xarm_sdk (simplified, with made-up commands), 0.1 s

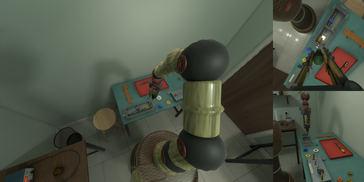R 486 -36 971, -2 -1 -100, 68 73 -2, 31. Base. Camera 47 181 1745, 55 -8 -83, -15 -99 0
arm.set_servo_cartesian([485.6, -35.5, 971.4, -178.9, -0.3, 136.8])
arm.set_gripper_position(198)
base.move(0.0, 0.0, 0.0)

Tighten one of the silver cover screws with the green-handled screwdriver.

arm.set_servo_cartesian([484.0, -39.7, 971.6, -178.7, -0.8, 167.8])
arm.set_gripper_position(9)
base.move(-0.1, 0.0, 0.0)
